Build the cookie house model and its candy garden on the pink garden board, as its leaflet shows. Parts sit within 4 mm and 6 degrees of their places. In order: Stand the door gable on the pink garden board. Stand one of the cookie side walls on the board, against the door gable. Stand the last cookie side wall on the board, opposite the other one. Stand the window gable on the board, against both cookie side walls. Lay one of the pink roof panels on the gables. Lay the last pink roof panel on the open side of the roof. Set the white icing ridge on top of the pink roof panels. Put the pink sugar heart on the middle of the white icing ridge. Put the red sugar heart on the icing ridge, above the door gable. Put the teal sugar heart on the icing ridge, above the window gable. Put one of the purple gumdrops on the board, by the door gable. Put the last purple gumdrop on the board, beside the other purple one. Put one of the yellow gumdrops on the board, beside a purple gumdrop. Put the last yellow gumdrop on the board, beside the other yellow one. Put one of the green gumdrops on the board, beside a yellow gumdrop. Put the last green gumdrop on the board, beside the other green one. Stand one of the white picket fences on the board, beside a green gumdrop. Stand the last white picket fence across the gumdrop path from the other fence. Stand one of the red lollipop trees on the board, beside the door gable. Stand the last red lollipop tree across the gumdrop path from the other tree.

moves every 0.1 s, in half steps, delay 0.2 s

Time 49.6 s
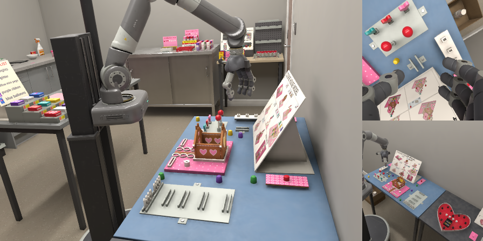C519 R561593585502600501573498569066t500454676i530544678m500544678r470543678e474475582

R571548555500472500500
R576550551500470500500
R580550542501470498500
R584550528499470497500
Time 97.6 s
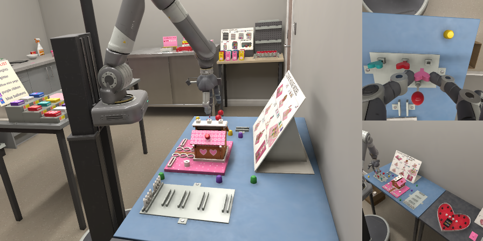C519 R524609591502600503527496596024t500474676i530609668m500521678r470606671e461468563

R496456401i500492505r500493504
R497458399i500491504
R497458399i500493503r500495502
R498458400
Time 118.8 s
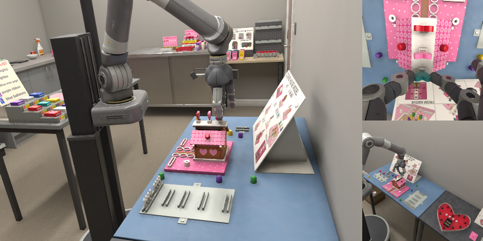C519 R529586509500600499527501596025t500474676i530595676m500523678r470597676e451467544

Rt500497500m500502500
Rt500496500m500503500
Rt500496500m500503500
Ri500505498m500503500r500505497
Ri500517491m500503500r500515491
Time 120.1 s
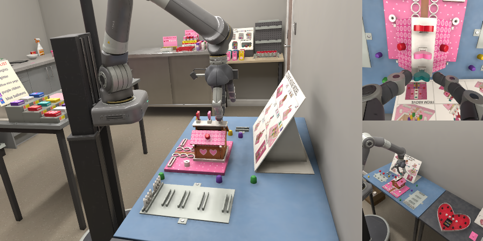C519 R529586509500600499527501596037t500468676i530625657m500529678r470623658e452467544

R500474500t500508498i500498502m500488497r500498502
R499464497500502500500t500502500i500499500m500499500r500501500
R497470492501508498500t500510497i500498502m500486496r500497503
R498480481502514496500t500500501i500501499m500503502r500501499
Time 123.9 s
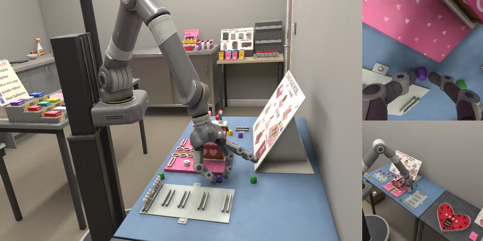C519 R521626467522595476595485529017t500478675i530625657m500519678r470624657e465481525

Rt500499500m500499499
Rt500503499i500498502m500494497r500498502
Rt500506497i500493506m500488495r500493506
Rt500509497i500493506m500486495r500493506
Ri500492506r500492506
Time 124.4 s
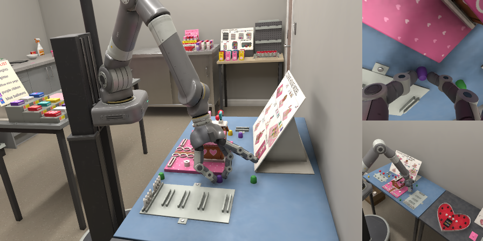C519 R521626467522595476594485529015t500479675i530623659m500517677r470622659e465481525

Ri500492506r500492506
Ri500492506r500492506
Ri500492505r500492505
Ri500492505r500492505
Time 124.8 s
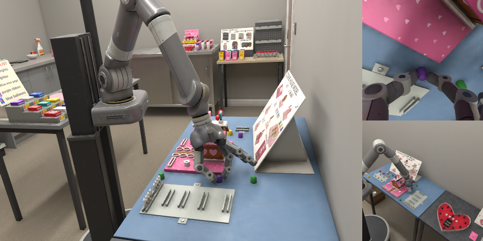C519 R521626467522595476594485529014t500480675i530613666m500516677r470613667e465481525

Ri500492505r500492505
R500496500i500492505r500492505
R500488500i500492504r500492504e496488498
R500478500e497476496
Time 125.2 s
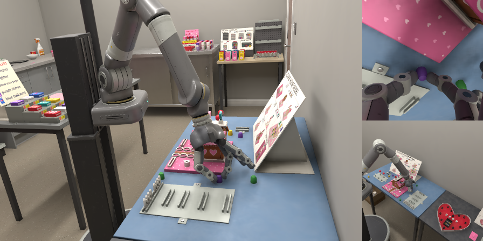C519 R521626467522595476594485529014t500480675i530603673m500516677r470603673e465480525

R500468500e501468498
R500462500i500496501r500497501e500462500
R500454500e496456503
R500450500e496454505
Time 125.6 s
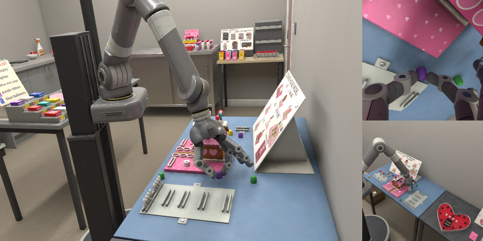C519 R521620467522595476594485529014t500480675i530597675m500516677r470597675e465474525

R500454500e496456503
R500458500e498460499
R500460500e500460500
R500462500e503460499
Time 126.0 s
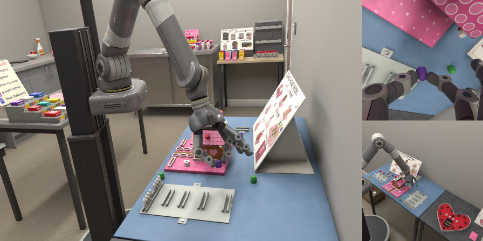C519 R521610467522595476594485529014t500480675i530594676m500516677r470595676e464464525

R500458500e500458500
R500458500e500458500
R500458500e500458500
R500458500e500458500
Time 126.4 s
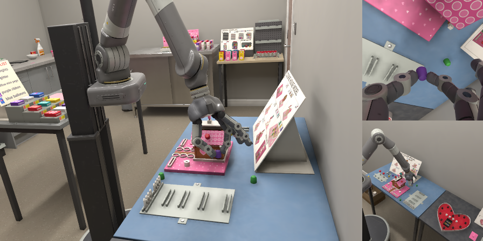C519 R521601467522595476594485529014t500480675i530594676m500516677r470595676e464455525

R500458500e499458502
R500462500e500460500
R500460500e500460500
R500460500e500460500
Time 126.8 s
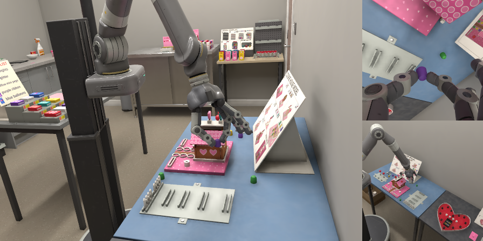C519 R521590467522595476594485529014t500480675i530594676m500516677r470595676e464446525

R500460500e500460500
R500462500e501460498
R500462500e501460498
R500460500e500460500
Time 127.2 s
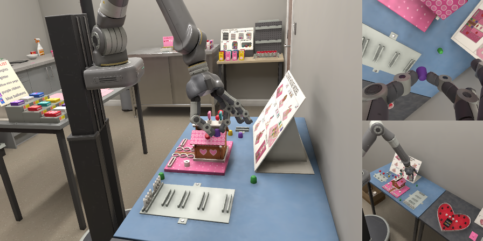C519 R521582467522595476594485529014t500480675i530594676m500516677r470595676e464437525

R500460500e499460502
R500462500e500462500
R500466500e501462498
R500472500e504466495
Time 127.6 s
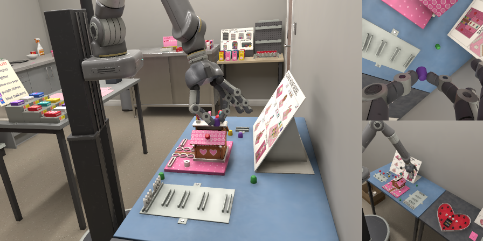C519 R521573467522595476594485529014t500480675i530594676m500516677r470595676e464428525

R500482500e506476496
R500492500
hold
hold
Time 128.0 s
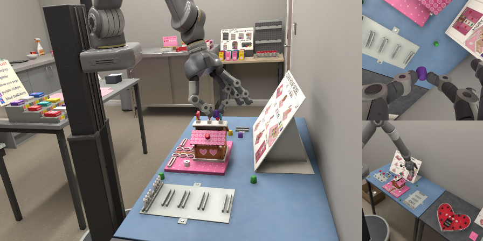C519 R521569467522595476594485529014t500480675i530594676m500516677r470595676e465423524

hold
hold
R484504515500492500500
R467510529500484500500
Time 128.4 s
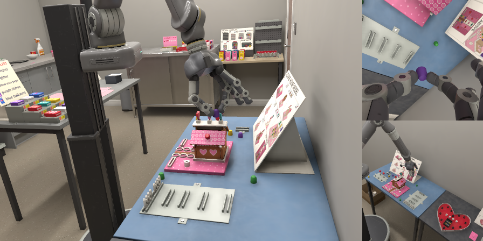C519 R521568467522595476594485529014t500480675i530594676m500516677r470595676e465423524

R450516536500476500500
R443522542500468500500
R442524544500464500500
R443524542501464498500
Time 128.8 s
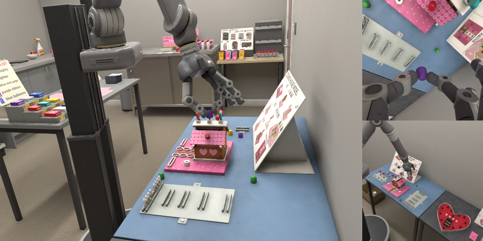C519 R512572475526595480588486546014t500480675i530594676m500516677r470595676e456421521

R446524545501464498500
R449524551502464501500
R456524561502464501500
R462524566501466498500
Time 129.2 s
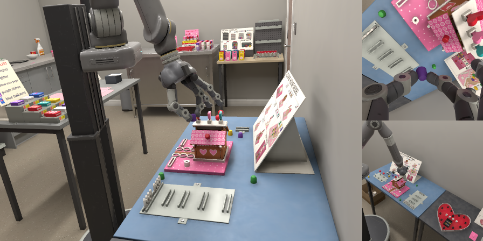C519 R501577484530594487574486566014t500480675i530594676m500516677r470595676e444422514

R472522564501466498500
R481522555502464501500
R489522543502464501500
R495520533500466500500
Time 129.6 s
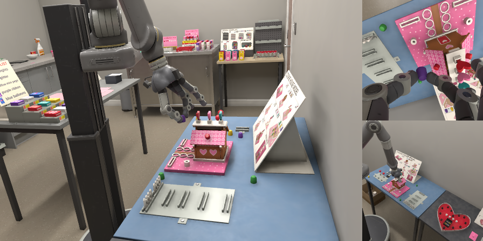C519 R493582498533594496553485584014t500480675i530594676m500516677r470595676e439424509

R499520526500466500500
R501524522502464501500
R504536515502466501500
R507552512500470500500
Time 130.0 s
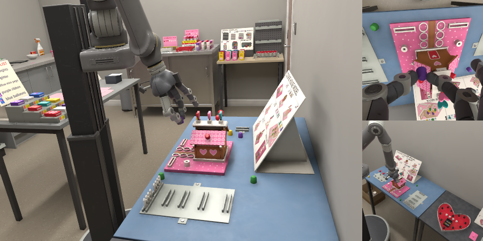C519 R492588506532595506525485596014t500480675i530594676m500516677r470595676e437429503

R514574513500474500500
R520590509500480500500
R518594504500488500500
R515586501499494502500
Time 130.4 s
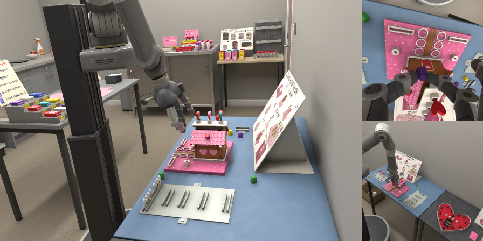C519 R495601509531594513506485599014t500480675i530594676m500516677r470595676e448443493

R511566501
R508544502
R504520500
R501504498
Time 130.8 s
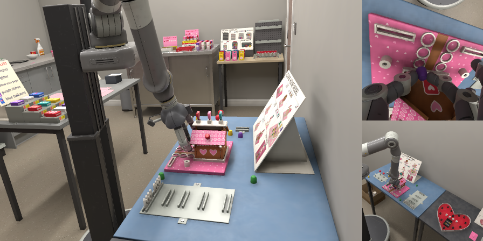C519 R498618509529595514501485599013t500480675i530594676m500516677r470595676e461457489

hold
hold
hold
R500502500496498500500
